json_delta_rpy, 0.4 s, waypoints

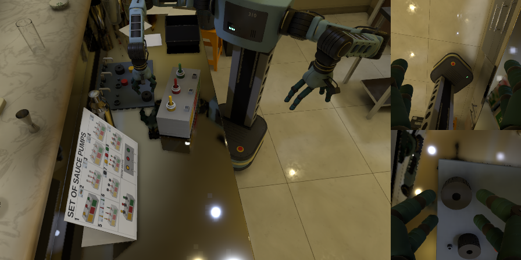R 470 -324 78, -1 0 -100, 70 -72 -1, 48, tips 18 -32 131, 19 32 131, -19 32 131, -19 -32 131. L 423 379 338, 0 0 -100, 73 -69 0, 112, tips 19 66 131, 19 -66 131, -19 -66 131, -19 66 131. Base. Camera 1162 379 1000, -52 -31 -80, -51 86 0

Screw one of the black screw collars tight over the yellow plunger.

{"right": {"position": {"x": -0.4, "y": -0.6, "z": -45.1}, "rotation": {"roll": -0.1, "pitch": -0.5, "yaw": 0.1}, "thumb": {"thumb_x": 0.0, "thumb_y": 0.0, "thumb_z": -0.1}, "index": {"index_x": 0.0, "index_y": 0.3, "index_z": 0.0}, "middle": {"middle_x": 0.0, "middle_y": 0.2, "middle_z": -0.1}, "ring": {"ring_x": 0.0, "ring_y": -0.2, "ring_z": -0.1}}, "left": {"position": {"x": -0.3, "y": 0.2, "z": 0.0}}, "base": {"forward": 0.0, "left": -0.2, "turn_left": 0.0}}
